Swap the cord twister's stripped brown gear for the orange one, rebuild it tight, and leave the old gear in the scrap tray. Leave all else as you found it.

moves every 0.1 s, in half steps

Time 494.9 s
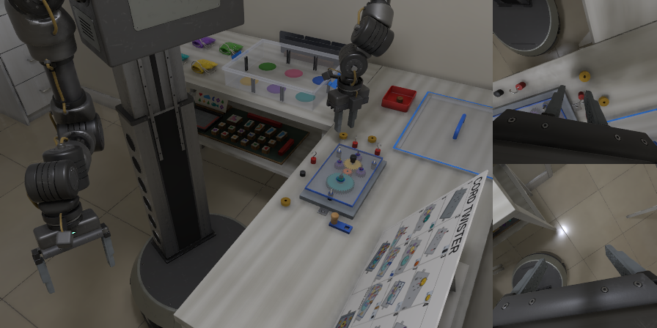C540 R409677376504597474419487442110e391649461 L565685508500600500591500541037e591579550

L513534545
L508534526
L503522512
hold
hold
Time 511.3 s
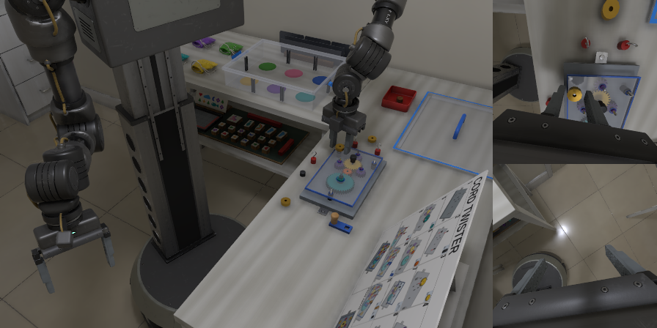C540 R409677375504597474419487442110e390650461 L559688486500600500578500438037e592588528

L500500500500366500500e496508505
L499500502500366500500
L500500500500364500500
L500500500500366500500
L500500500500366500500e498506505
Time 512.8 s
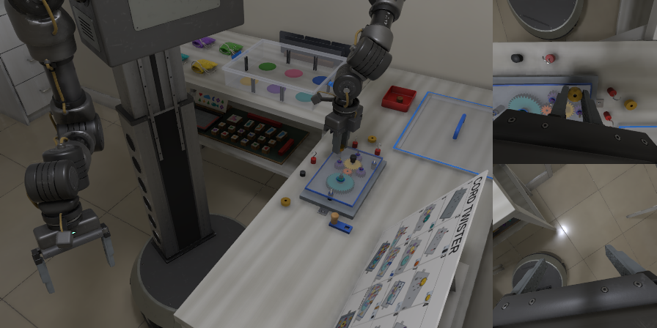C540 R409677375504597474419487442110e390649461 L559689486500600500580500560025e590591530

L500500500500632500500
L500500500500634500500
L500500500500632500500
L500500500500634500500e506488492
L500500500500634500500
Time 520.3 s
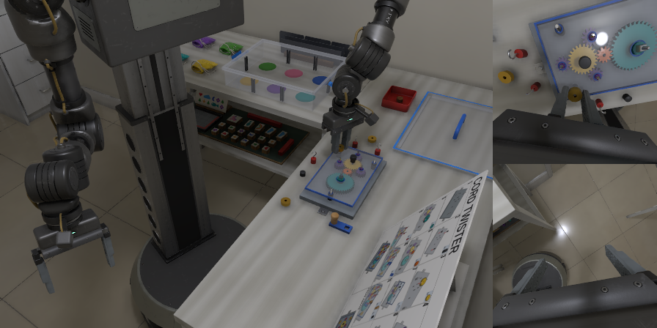C540 R409677375504597474419487442110e390649461 L559689486500600500409500459025e593584524

L500500500500634500500e504488486
L500500500500636500500
L500500500500636500500
L500500500500634500500e502488486
L500500500500634500500
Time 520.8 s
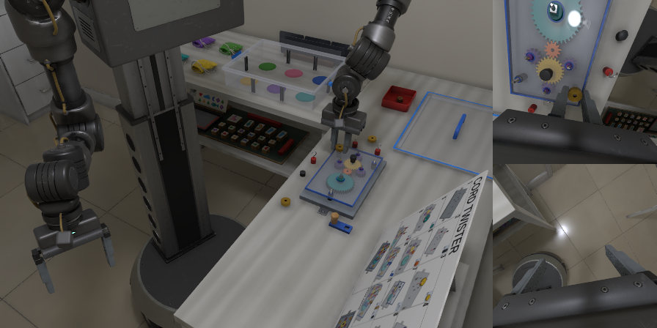C540 R409677375504597474419487442110e390649461 L559689486500600500423500564025e594581521

L500500500500634500500
L500500500500634500500e501488483
L500500500500626500500
L500500500500586500500
hold
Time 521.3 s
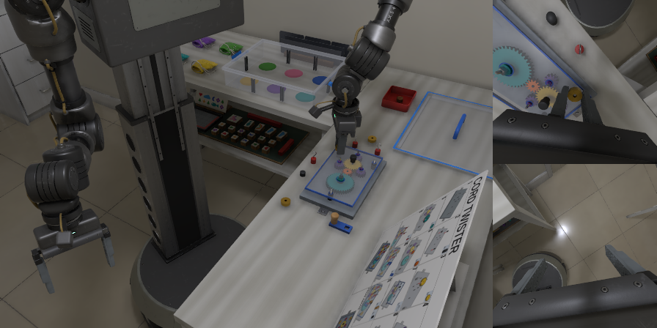C540 R409677375504597474419487442110e390649461 L559689486500600500505500600025e594578518

L500500500500508500500
hold
hold
L500500500500450500512
L500500500500400500500
L500500500500370500500e499510513
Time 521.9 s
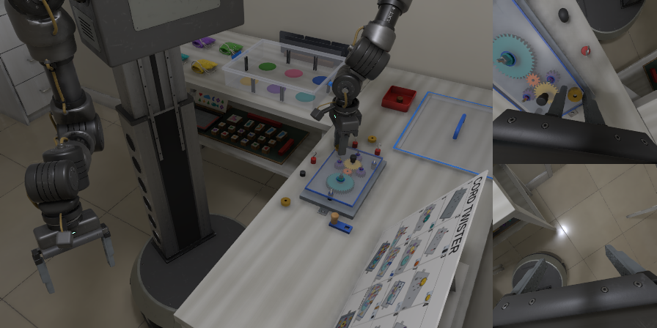C540 R409677375504597474419487442110e390649461 L559689486500600500487500599030e594579519

L500500500500368500500
L500500500500366500500
L500500500500366500500
L500500500500366500500e498510510
L500500500500366500500
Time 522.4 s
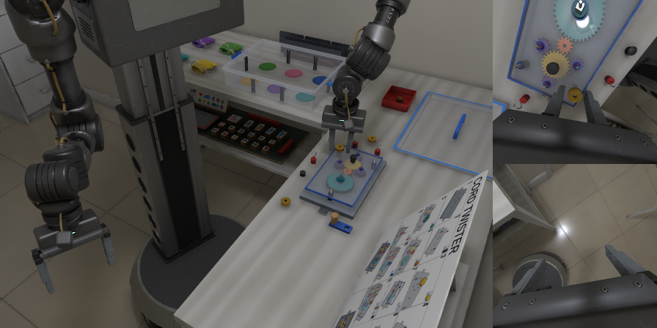C540 R409677375504597474419487442110e390649461 L559689486500600500402500521037e593582522

L500500500500368500500
L500500500500368500500
L500498500500366500500e497508507
L499500502500366500500
L498498499500364500500
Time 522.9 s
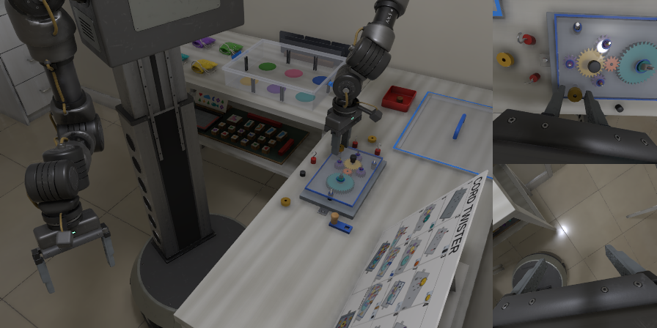C540 R409677375504597474419487442110e390649461 L559689486500600500438500421037e593584525

L500500500500366500500
L500500500500366500500e498506505
L500500500500366500500
L500500500500366500500
L500500500500374500463
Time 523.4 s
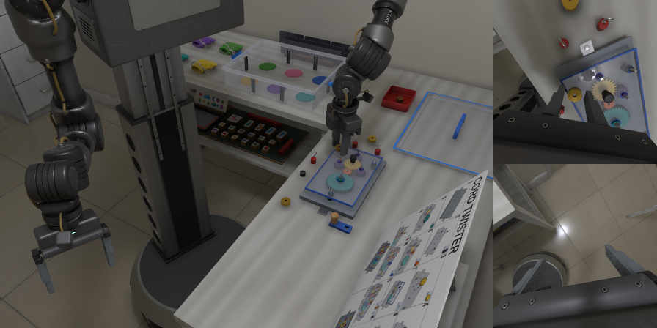C540 R409677375503597474419487442110e390649461 L559689486500600500534500406037e592587527

L500500500500414500500
hold
L500500500500492500500
L500500500500506500500
L500500500500538500500
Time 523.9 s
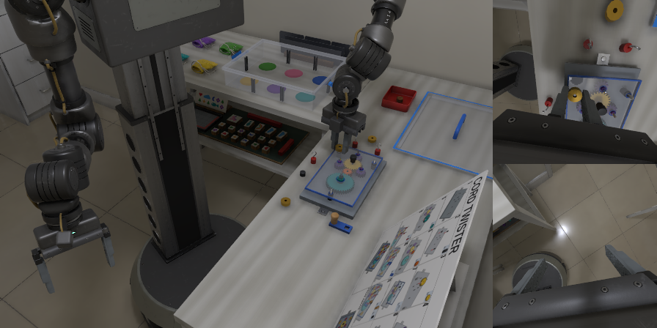C540 R409677375504597474419487442110e390649461 L559689486500600500573500432025e591588528

L500500500500574500500e503492493
L500500500500598500500
L500500500500602500500
L500500500500602500500
L500500500500602500500e503490488
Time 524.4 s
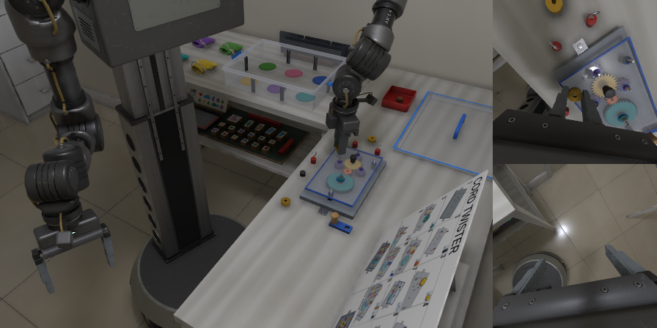C540 R409677375504597474419487442110e390649461 L559689486500600500508500400025e592586527

L500500500500602500500
L500502500500598500500
L500502500500580500500
L500502500500558500500
L500502500500546500500
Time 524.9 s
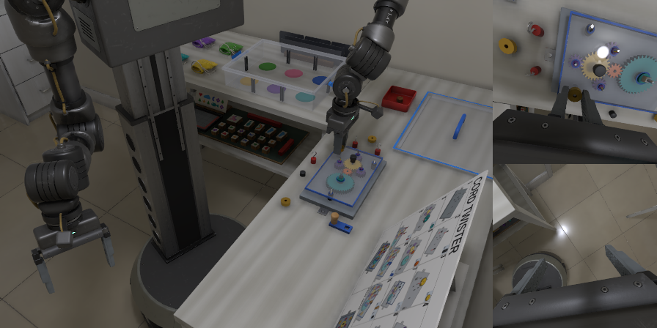C540 R409677375504597474419487442110e390649461 L559689486500600500441500420025e593585525

L500502500500542500500
L500502500500540500500
L500502500500540500500e500494489
L500502500500542500500
L500502500500542500500
